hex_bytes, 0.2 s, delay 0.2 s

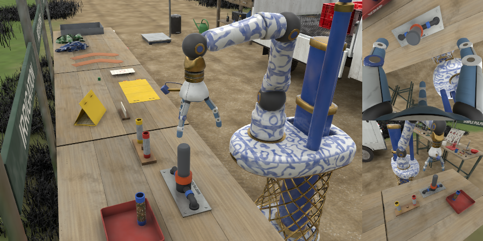R 40 489 923, 0 100 0, 54 0 84, 142, tips 0 -82 147, 71 41 147, -71 41 146. Base. Camera 743, 0 46 89, 100 0 0

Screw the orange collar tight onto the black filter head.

800800800800800800000800800800800800800800800800800800800
